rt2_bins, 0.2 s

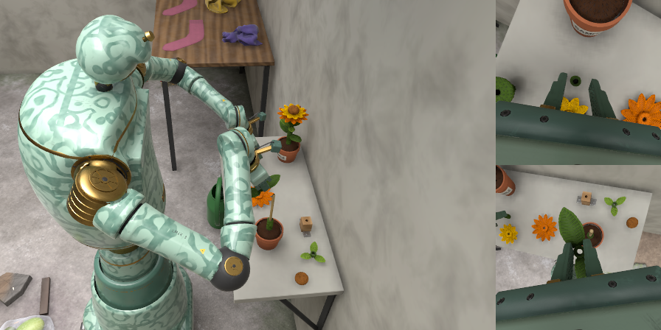R 433 -57 268, 40 19 -90, 42 -91 0, 17. L 469 288 58, 43 10 -90, 22 -97 0, 36. Base. Camera 277 -825 1131, 10 70 -71, 99 -10 5

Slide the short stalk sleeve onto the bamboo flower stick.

0 142 124 127 128 128 128 231 128 128 127 128 128 128 173 128 128 128
